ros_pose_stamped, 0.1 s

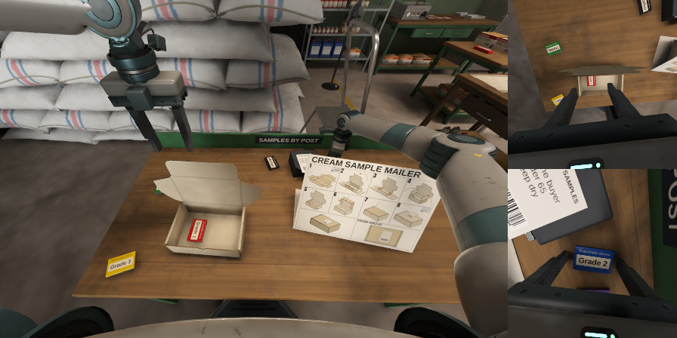R 733 -373 17, 0 1 -100, 92 -40 0, 110. L 464 200 382, 0 0 -100, 3 -100 0, 68. Base. Head 0 49. Camera 135 0 674, 66 0 -76, 0 -100 0
right_pose: {position: {x: 0.7335, y: -0.3725, z: 0.0170}, orientation: {x: -0.835, y: -0.550, z: -0.001, w: 0.003}}
right_gripper: {position: 0.1100}
left_pose: {position: {x: 0.4640, y: 0.1995, z: 0.3820}, orientation: {x: -1.000, y: -0.015, z: -0.001, w: 0.001}}
left_gripper: {position: 0.0683}
base: {forward: 0.0000, left: 0.0000, turn_left: 0.000}
head: {pan: 0.001, tilt: 0.852}

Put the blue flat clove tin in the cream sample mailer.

right_pose: {position: {x: 0.7336, y: -0.3729, z: 0.0153}, orientation: {x: -0.835, y: -0.550, z: -0.002, w: 0.000}}
left_pose: {position: {x: 0.4640, y: 0.1996, z: 0.3820}, orientation: {x: -1.000, y: -0.015, z: -0.002, w: 0.001}}
base: {forward: -0.0001, left: 0.0001, turn_left: 0.000}
head: {pan: -0.001, tilt: 0.850}
